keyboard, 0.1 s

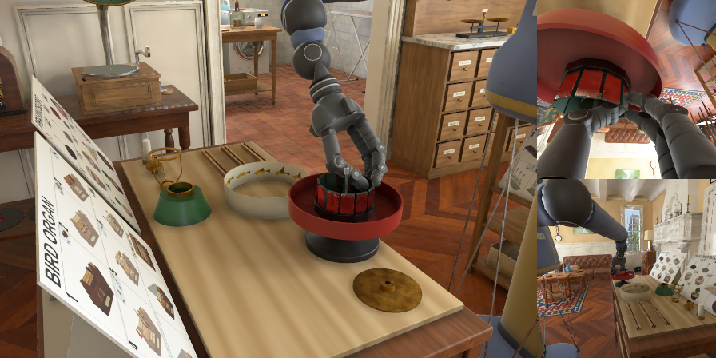R 183 359 775, 37 75 -55, 85 -3 53, 0, tips 0 -10 176, 15 10 178, -15 9 178. Camera 493, 0 42 91, 100 0 0

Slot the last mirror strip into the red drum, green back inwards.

> thumb 0 -11 6 index 0 10 5 middle 0 10 5
